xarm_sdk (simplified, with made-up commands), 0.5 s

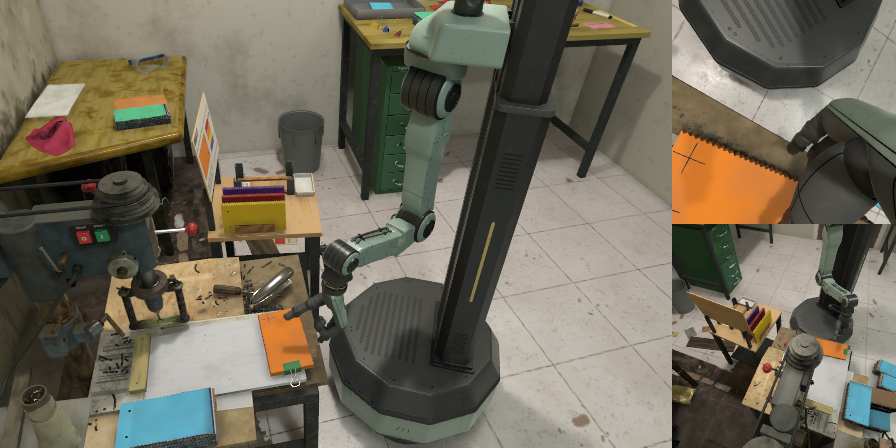R 303 299 518, 67 29 -68, -66 -17 -73, 76, tips 20 -9 148, 20 119 150, 8 53 90, -13 49 80. Base. Camera 60 1142 1561, 16 -77 -62, -97 -23 3
arm.set_servo_cartesian([302.9, 299.4, 518.3, -133.2, 4.5, -70.5])
arm.set_gripper_position(562)
arm.move_thumb(19.6, -9.3, 148.3)
arm.move_index(19.8, 119.3, 149.9)
arm.move_middle(7.9, 52.7, 89.6)
arm.move_ring(-13.4, 48.6, 79.5)
base.move(0.0, 0.0, 0.0)

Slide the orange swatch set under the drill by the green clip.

arm.set_servo_cartesian([300.4, 329.7, 523.4, -140.1, 20.8, -111.3])
arm.set_gripper_position(349)
arm.move_thumb(19.7, 11.3, 148.5)
arm.move_index(19.8, 99.4, 150.0)
arm.move_middle(7.9, 52.6, 89.5)
arm.move_ring(-13.4, 48.6, 79.6)
